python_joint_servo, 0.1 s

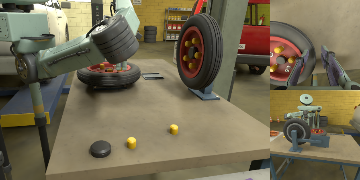R joints 29 107 -61 124 -59 102 94, 486 209 149, -1 1 -100, 17 -98 -1, 38. Torso joints 618. Base. Camera 652 -634 357, -11 93 -35, 99 13 3
arm.servo_j([0.505, 1.864, -1.062, 2.172, -1.026, 1.786, 1.632])
arm.gripper.move(0.038)
torso.move(0.618)
base.move(0.000, 0.000, 0.000)

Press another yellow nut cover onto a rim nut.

arm.servo_j([0.642, 1.847, -1.092, 2.181, -1.060, 1.778, 1.487])
